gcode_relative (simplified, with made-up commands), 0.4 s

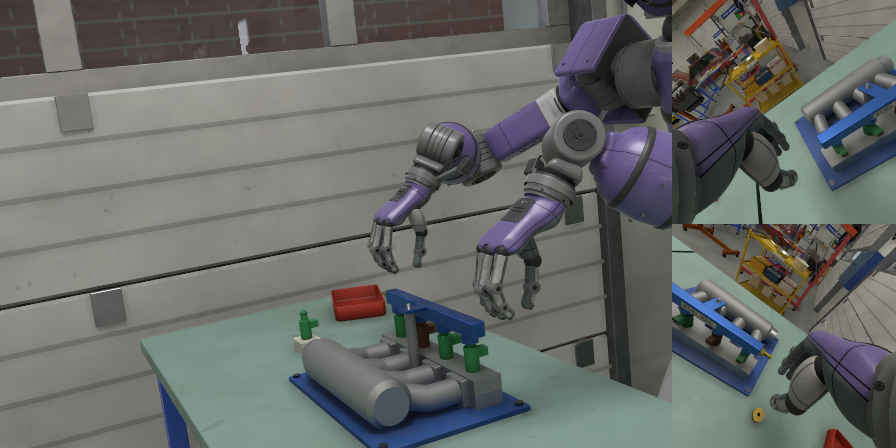R 527 -232 152, 0 0 -100, 100 -6 0, 32, tips 15 23 124, 21 70 126, 4 70 125, -13 71 122. L 590 133 160, 0 0 -100, -100 6 0, 32, tips 15 -24 124, 21 -70 125, 4 -70 125, -12 -71 122. Camera 1187 887 437, -43 -89 -15, -89 45 -12

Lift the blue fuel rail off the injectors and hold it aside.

T1 G91 G1 X50.9 Y71.5 Z6.0 A0.0 B0.0 C0.0 S32.3
T2 G91 G1 X9.3 Y-77.6 Z-4.8 A0.0 B0.0 C0.0 S32.0
